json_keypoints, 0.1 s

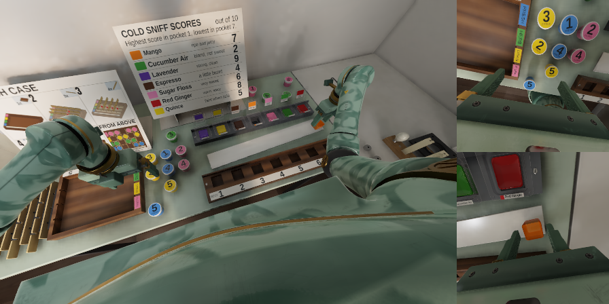R 418 -533 43, 0 0 -100, 11 -99 0, 54. L 342 201 142, 0 0 -100, 0 -100 0, 110. Base. Camera 128 -19 573, 44 -14 -89, -30 -95 0
{"right": {"points": [417.7, -533.4, 163.4, 413.6, -496.6, 43.4, 421.7, -570.3, 43.4]}, "left": {"points": [341.6, 201.0, 262.0, 341.8, 135.6, 142.2, 341.8, 265.6, 141.7]}, "base": [0.0, 0.0, 0.000]}

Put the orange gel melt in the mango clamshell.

{"right": {"points": [417.1, -533.2, 159.9, 413.0, -496.3, 39.9, 421.1, -570.1, 39.9]}, "left": {"points": [341.4, 201.3, 262.0, 341.6, 135.9, 142.2, 341.6, 265.9, 141.8]}, "base": [0.0, 0.1, 0.000]}
